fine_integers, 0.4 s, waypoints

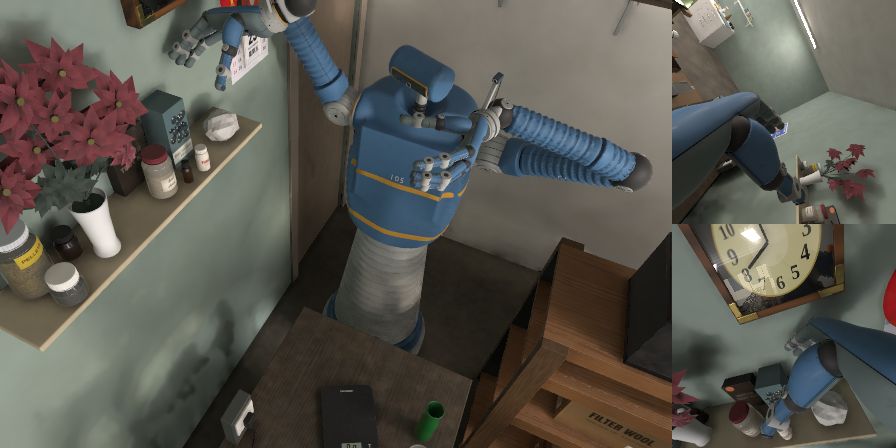R 591 -470 1909, 72 -23 -66, -31 -95 0, 154, tips 26 -17 196, 37 167 199, 7 168 200, -22 168 194. L 530 111 1846, 52 -85 4, -85 -51 12, 141, tips 27 7 199, 37 -159 200, 7 -162 200, -22 -161 194. Camera 1495 299 2590, -63 -24 -74, -42 90 6
59106,-47020,190859,27130,-4253,12335,15360,2630,-1732,19637,3712,16702,19851,695,16783,19960,-2208,16840,19372,53013,11124,184617,15818,-7731,15417,14102,2677,657,19874,3691,-15882,20033,709,-16187,19972,-2192,-16076,19360

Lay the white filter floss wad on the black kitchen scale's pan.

59151,-47280,190777,27152,-4252,12343,15360,2630,-1731,19637,3712,16702,19851,695,16783,19960,-2208,16840,19372,52401,459,182620,16314,-10177,14311,14369,2681,978,19782,3697,-15951,19980,708,-16040,19967,-2200,-16041,19366
